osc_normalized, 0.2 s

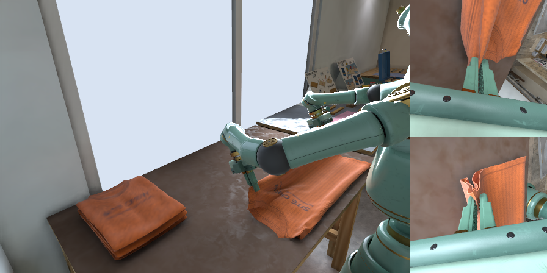R 427 -307 94, -50 0 -87, -87 0 50, 6. L 427 304 97, -50 -1 -87, -87 0 50, 4. Base. Camera -24 945 632, 68 -62 -39, -69 -73 -5

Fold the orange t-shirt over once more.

[0.076, 0.001, -0.085, 0.000, 0.000, 0.000, 0.91, 0.074, 0.003, -0.084, 0.000, 0.000, 0.000, 1.00, 0.000, 0.000, 0.000]
